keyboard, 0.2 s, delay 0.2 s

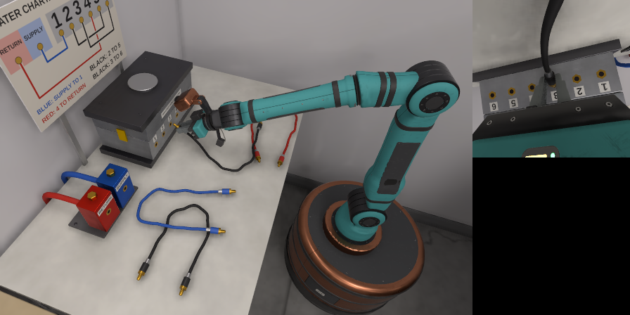R -150 753 777, -80 53 26, -31 0 -95, 18. Camera 821, 5 76 65, 100 -6 0

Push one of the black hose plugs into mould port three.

> a3 r1 w1 x18
